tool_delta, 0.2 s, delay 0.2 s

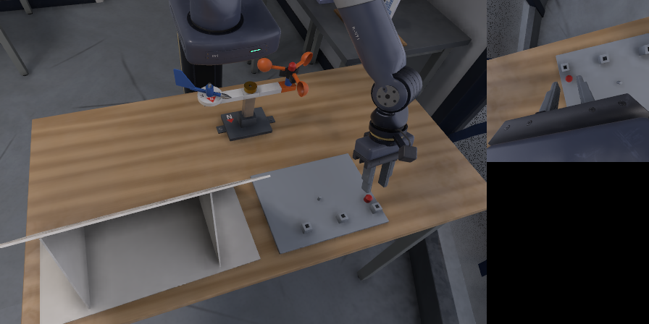R 335 596 370, 13 93 -33, -93 0 -37, 35. Base. Camera 665, 6 82 57, 100 -7 0

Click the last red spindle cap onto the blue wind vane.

R493500536500500501490 B500500500
